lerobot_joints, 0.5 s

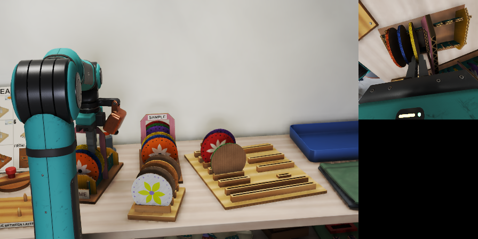R joints 1 2 103 0 74 104, 672 -15 121, 0 0 -100, 97 -26 0, 5. Camera -861 -190 716, 95 -6 -32, -7 -100 -3
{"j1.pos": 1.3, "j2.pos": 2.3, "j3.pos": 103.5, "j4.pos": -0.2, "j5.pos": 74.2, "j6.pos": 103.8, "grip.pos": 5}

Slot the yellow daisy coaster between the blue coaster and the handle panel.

{"j1.pos": 1.3, "j2.pos": 2.3, "j3.pos": 103.9, "j4.pos": -0.2, "j5.pos": 73.6, "j6.pos": 103.8, "grip.pos": 18}
